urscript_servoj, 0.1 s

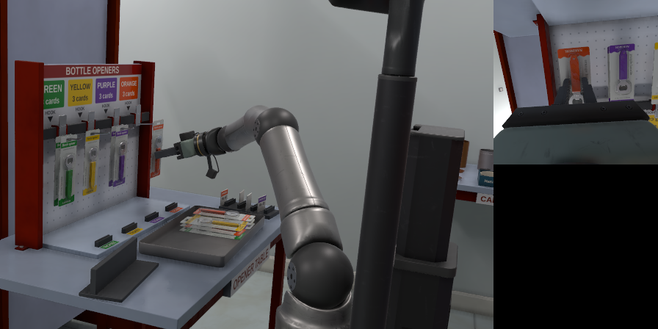R joints 56 51 3 58 78 51 80, 644 -541 953, 95 1 -32, -2 100 -1, 22. Torso joints 339. Base. Camera -153 1003 1279, 32 -93 -19, -94 -34 7
servoj([0.9706, 0.8830, 0.0519, 1.0105, 1.3686, 0.8870, 1.4032])
rq_move(203)
set_torso([0.339])
set_base([0.000, 0.000, 0.0000])

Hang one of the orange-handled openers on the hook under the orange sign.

servoj([0.9649, 0.8873, 0.0496, 1.0026, 1.3663, 0.8760, 1.4114])
rq_move(255)
